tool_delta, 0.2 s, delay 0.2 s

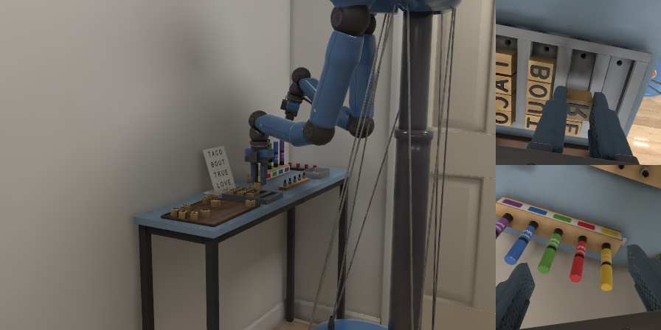R 155 307 2427, -24 95 21, -11 19 -98, 94. L 40 467 2162, 0 100 0, 86 0 -51, 25. Base. Camera 531, 0 18 98, 100 0 0

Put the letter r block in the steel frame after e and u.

R500500500 L498500523500500500475 B500500500
